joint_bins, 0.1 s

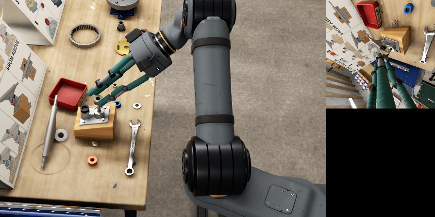R joints 22 63 54 90 30 85 -80, 465 -378 142, 75 33 -57, -52 -24 -82, 29. Torso joints 821. Camera 317 417 1076, -1 -63 -77, -100 -4 5

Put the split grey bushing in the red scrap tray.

128 124 126 123 128 127 137 52 128
